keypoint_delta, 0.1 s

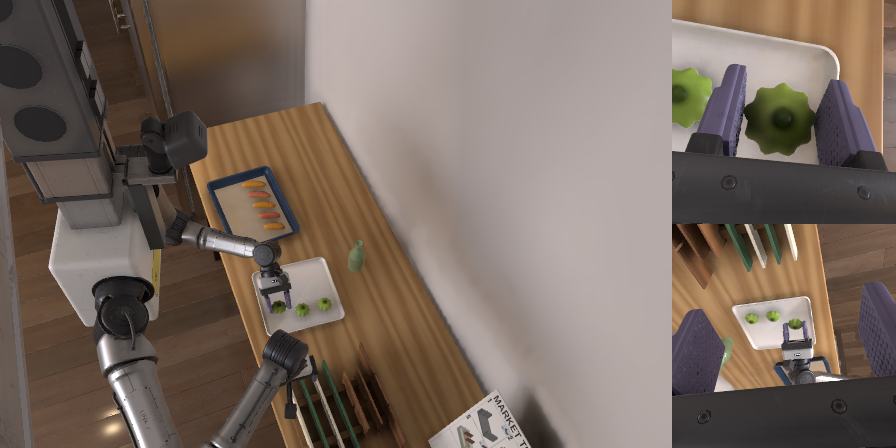R -39 1301 523, 4 100 7, -96 6 -28, 94. L -95 1652 900, 24 62 -74, -95 0 -31, 49. Base. Camera 2579, 4 80 60, 100 -5 0

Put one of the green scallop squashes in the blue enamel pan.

R500500501 L477483539522500503501500504
